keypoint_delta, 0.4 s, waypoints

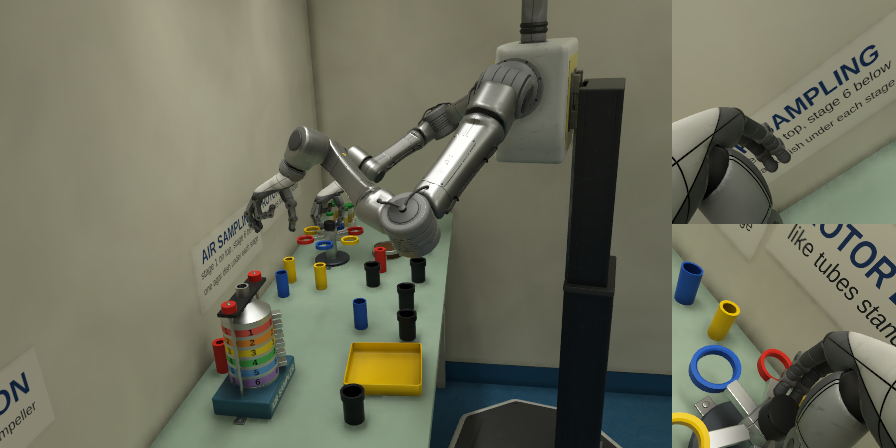R -68 635 1796, 1 100 2, -99 1 -11, 42, tips 14 22 134, 25 80 135, 6 80 135, -11 43 71. L -189 468 1337, 0 100 0, 98 0 -21, 72, tips 11 -7 134, 26 -95 135, 7 -95 135, -11 -43 71. Base. Camera 1589, -3 33 94, 100 8 0

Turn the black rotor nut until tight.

R500498505485501533508500459t500500500i500500500r500501500 L500500499504500500495500502t500500500i500500500m500500500r500499500 B500500500
